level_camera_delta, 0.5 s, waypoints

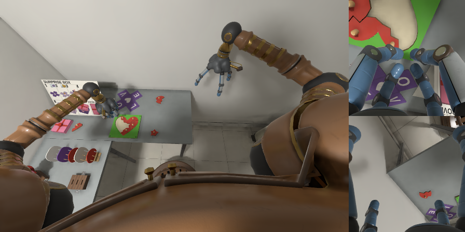R 251 557 569, 0 100 0, -98 0 -20, 195, tips 0 -110 179, 109 0 179, 0 109 179, -109 0 179. L -474 791 454, 0 100 0, -48 0 -88, 25, tips 0 22 179, 23 0 179, 0 -22 179, -22 0 179. Base. Camera 1686, 0 88 48, 100 0 0

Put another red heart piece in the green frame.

R499500500500500500500t500500500m500500500r500500500 L306488470500504500499t500500500i500500500m500500500r500500500 B500500500
